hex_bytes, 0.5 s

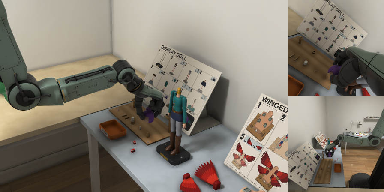R 31 733 1204, 1 100 1, 83 -2 56, 34, tips 20 31 148, 30 83 149, 8 84 150, -14 52 68. Camera 1590, 1 47 88, 100 -2 0

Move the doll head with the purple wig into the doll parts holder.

8047EF8AC800800800D54800800800800800800800800800800800800
